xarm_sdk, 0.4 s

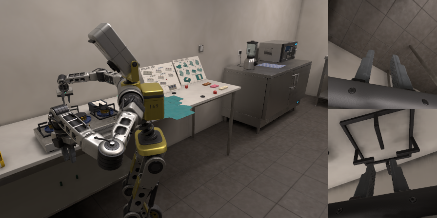R 520 -590 124, 10 -40 -91, 96 26 -1, 27. L 332 300 163, 0 0 -100, -77 63 0, 30. Base. Camera 83 1168 702, -17 -91 -37, -98 19 -3
right.set_servo_cartesian([520.1, -590.0, 124.4, -179.5, 24.1, 105.5])
right.set_gripper_position(207)
left.set_servo_cartesian([331.5, 299.8, 162.9, -180.0, 0.0, -129.2])
left.set_gripper_position(232)
base.move(0.0, 0.0, 0.0)

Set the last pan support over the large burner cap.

right.set_servo_cartesian([523.4, -588.7, 85.4, -179.5, 24.0, 104.9])
left.set_servo_cartesian([331.6, 299.8, 162.9, -180.0, 0.0, -129.2])
